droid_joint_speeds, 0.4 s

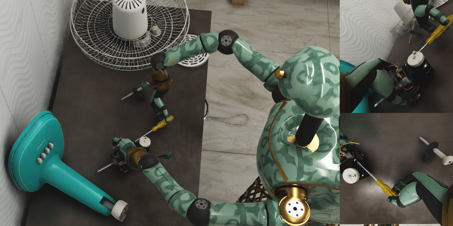R joints 105 39 50 66 140 69 -121, 424 -170 48, -46 73 -50, 42 -32 -85, 10, tips 13 27 104, 17 50 106, 4 49 105. L joints 92 10 73 62 92 29 -171, 531 -37 48, 13 -11 -99, -68 72 -17, 71, tips 3 1 103, 19 -84 106, 4 -81 105. Torso joints 568. Camera 373 714 1615, 2 -50 -86, -100 -9 3

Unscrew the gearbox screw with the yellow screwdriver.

[-0.20, -0.06, 0.23, -0.27, -0.02, 0.21, -0.04, 0.99, 0.000, 0.000, 0.000, 0.000, 0.000, 0.000, 0.000, 0.000, 0.000, 0.00, 0.00, 0.00, 0.00, 0.00, 0.00, 0.00, 0.31, 0.000, 0.000, 0.000, 0.000, 0.000, 0.000, 0.000, 0.000, 0.000, 0.001]
